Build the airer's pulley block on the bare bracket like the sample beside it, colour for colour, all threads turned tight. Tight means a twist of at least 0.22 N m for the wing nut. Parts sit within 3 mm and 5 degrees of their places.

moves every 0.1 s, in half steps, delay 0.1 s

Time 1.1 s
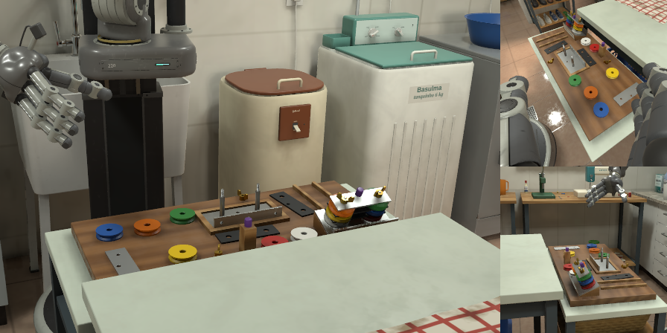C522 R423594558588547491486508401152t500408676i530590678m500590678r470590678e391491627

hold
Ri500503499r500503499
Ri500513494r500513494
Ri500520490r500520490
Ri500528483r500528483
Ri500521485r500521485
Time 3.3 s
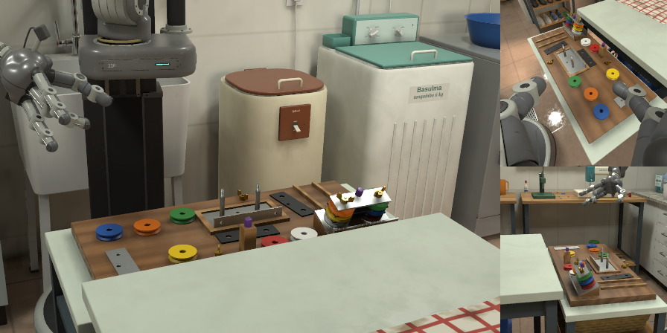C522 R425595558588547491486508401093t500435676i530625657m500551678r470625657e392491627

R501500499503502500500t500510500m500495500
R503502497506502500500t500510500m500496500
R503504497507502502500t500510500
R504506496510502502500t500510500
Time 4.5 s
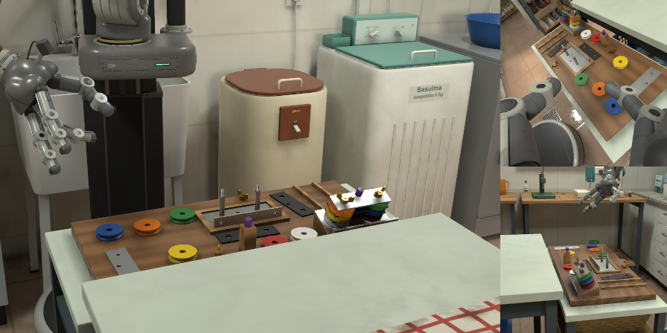C522 R428600555585552497476533409062t500455676i530624657m500541678r470624657e396494622

R512514489524510506500
R512516489527510506500
R513516488525510507500
R515516487526512509500
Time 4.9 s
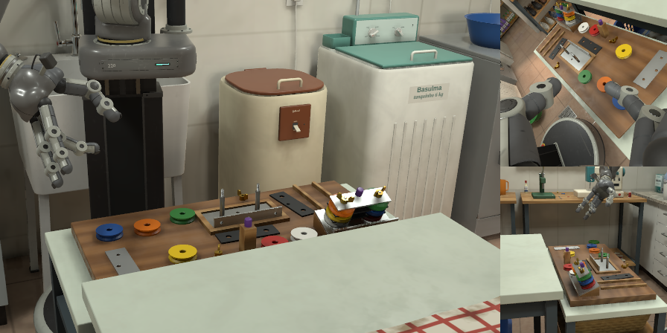C522 R430603552583556501468549419062t500456676i530624657m500541678r470624657e400496618

R516516485528514510500
R519518486528514510500
R519518486529514512500
R521520487532516512500
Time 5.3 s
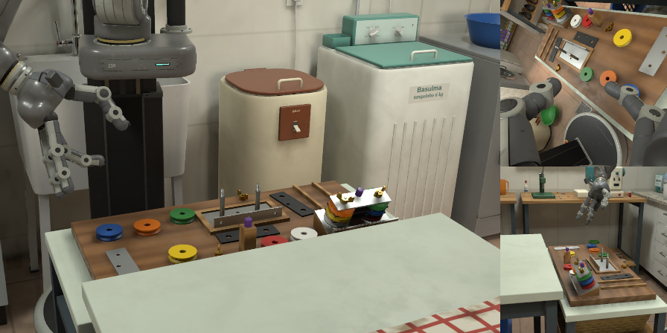C522 R434607549578562506456562435062t500456676i530624657m500541678r470624657e406499615

R522518486530518513500
R524520484529518515500
R525518486529518515500
R525518486530518516500
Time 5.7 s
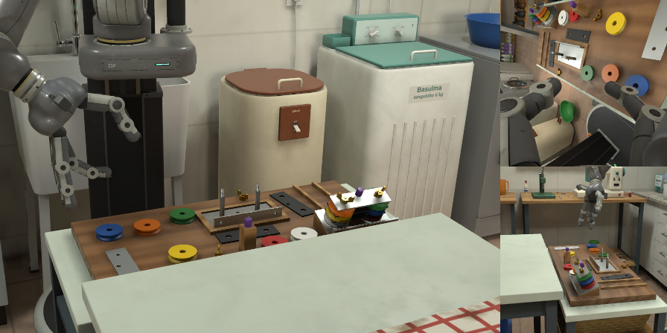C522 R439612546573568511442570458062t500456676i530624657m500541678r470624657e414503611

R528520486529520517500
R529518485527522519500e537514491
R531518486529522520500e539516492
R533516486527522521500e543518491
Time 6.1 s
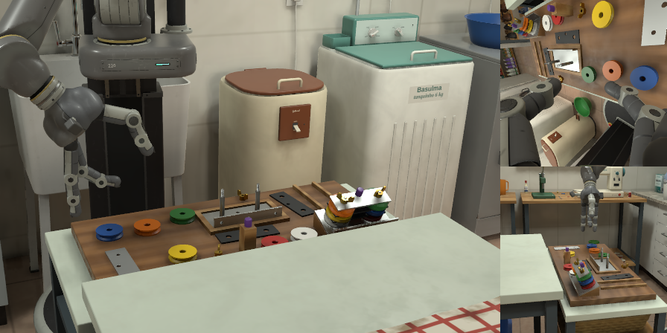C522 R445616543565574517428567485062t500456676i530624657m500541678r470624657e423507608

R535516485524524521500
R536516487524524521500
R536516487523524523500
R539516487521526524500
